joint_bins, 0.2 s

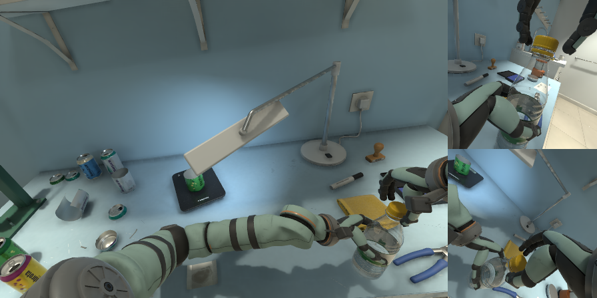R joints 95 37 -64 96 90 -83 66, 542 46 217, 0 -1 -100, 77 63 -1, 45, tips 13 10 104, 17 68 105, 3 68 105. L joints 37 38 -36 110 42 -45 100, 542 36 95, 12 -86 -50, -99 -14 0, 52, tips 14 -7 105, 17 -72 107, 3 -71 106. Torso joints 189. Camera 164 65 567, 54 63 -56, 69 -71 -14

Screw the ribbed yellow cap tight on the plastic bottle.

116 125 146 107 170 139 16 144 128 128 128 128 128 128 128 128 128 128 128 128 128 128 128 128 117 127 128 127 129 127 128 128 128 128 128
